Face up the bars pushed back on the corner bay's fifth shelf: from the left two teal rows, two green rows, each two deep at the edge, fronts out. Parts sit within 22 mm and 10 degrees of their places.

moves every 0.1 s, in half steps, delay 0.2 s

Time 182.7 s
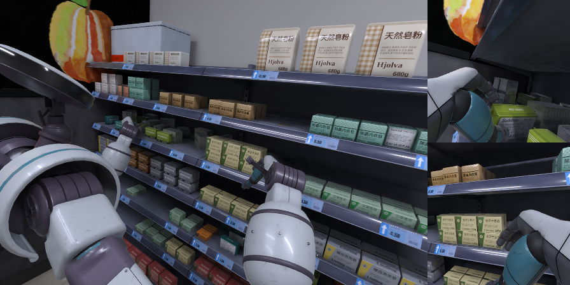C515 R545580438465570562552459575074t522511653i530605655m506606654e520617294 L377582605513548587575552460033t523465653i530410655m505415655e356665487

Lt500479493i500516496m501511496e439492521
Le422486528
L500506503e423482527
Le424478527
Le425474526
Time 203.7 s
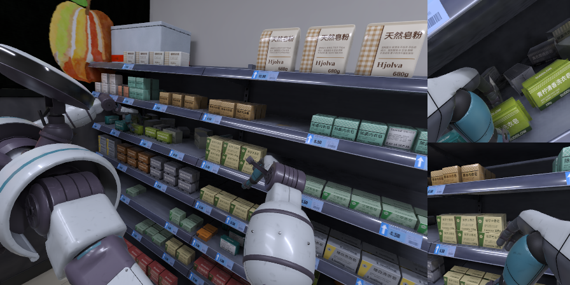C515 R545580439465570562552460575074t522511653i530605655m506606654e520617294 L377583610522593529444536426037t522471653i530415654m506414654e268586509

L493484490510500493500
L495490493t502475493
L499494496
hold
hold
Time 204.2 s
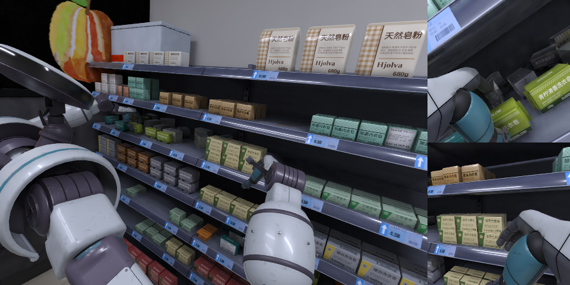C515 R545580438465570562552459575074t522511653i530605655m506606654e520617294 L376580608526590535446543428035t521471653i530416654m506415654e263583505

L495496493503500498500
L490494485508498494500
L488492472511498492500
L492492457511498492500
L498492441513496494500
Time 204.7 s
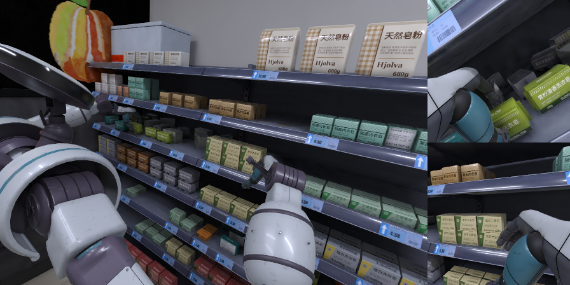C515 R545580439465570562552460575074t522511653i530605655m506606654e520617294 L375580608527589537447546429035t521471653i530416654m506415654e260581503

L504494429509494496500
L515494421506494501500
L527496420502494503500
L545498422500498500500
L561498423500502497500
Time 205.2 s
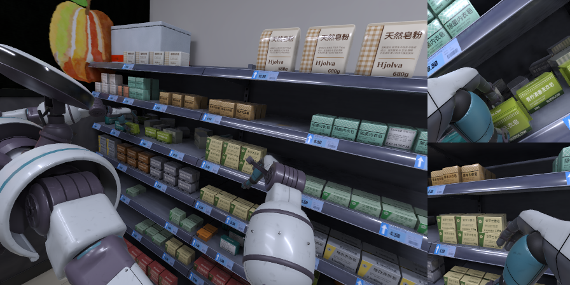C515 R545580438465570562552459575074t522511653i530605655m506606654e520617294 L375578593529584546452554431035t521471653i530416654m506415654e249568492

L579496428501504494500
L590496430501506494500e547570550
L599500433500506493500e564584560
L601500434501504494500e583588566
L601502442501502494500e596588567
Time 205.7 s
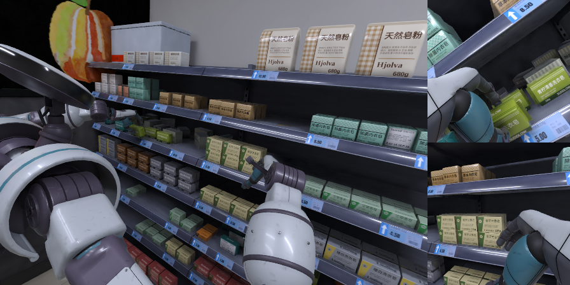C515 R545580438465570562552460575074t522511653i530605655m506606654e520617294 L392578574532582547453557432035t521471653i530416654m506415654e254576497

L596502452502500496500e601578564
L584506473500500500500
L571508494498502504500
L553512509496502505500
L535516515495502506500
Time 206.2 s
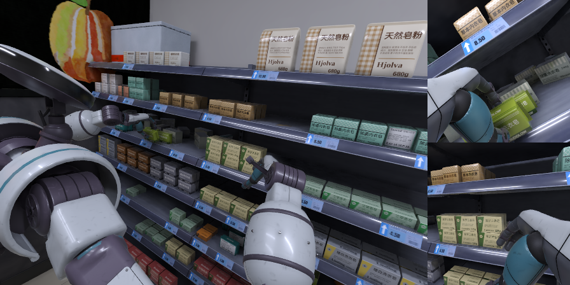C515 R545580439465570562552460575074t522511653i530605655m506606654e520617294 L416578561536581547454559434035t521471653i530416654m506415654e277596513

L518518515493500505500
L508518511495500503500
L502514506
hold
hold
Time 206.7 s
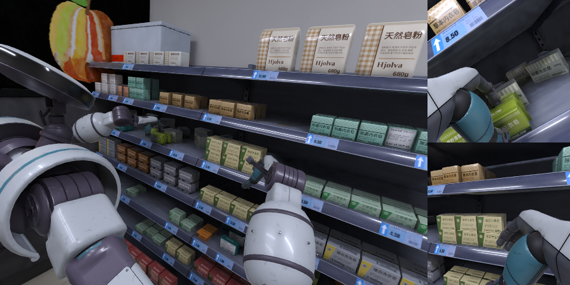C515 R545580439465570562552460575074t522511653i530605655m506606654e520617294 L424582564533584543451554432035t522470653i530416654m506415654e289601519

hold
L501508502t501488498i499508499m500504499
L501506502t499500500i500501500m500501500
L502504503t500501500i500500499m500499500
L500502503i500500499
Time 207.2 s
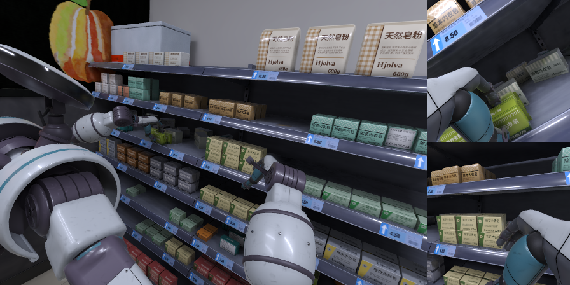C515 R545580438465570562552459575074t522511653i530605655m506606654e520617294 L424582563532584543451554432036t521470653i530414655m505414654e289601519

L498492501t501500500i500499500m500499500
L499480498t500501500m500498500
L499474498t500504500i500495500m500495500
L499476498502500499500t500506500i500493500m500493500
L494488495505498497500m500496500
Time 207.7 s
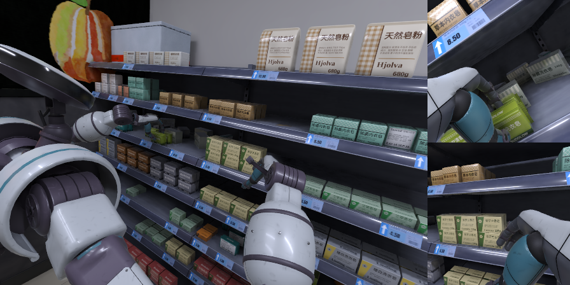C515 R545580439465570562552460575074t522511653i530605655m506606654e520617294 L424579564532584543451554431041t522473653i530412655m505411655e289601519

L487498492508498494500t500502500i500498500
L476500490513496491500
L469494490515494487500e447494473
L457494494515490482500
L446496503511486480500
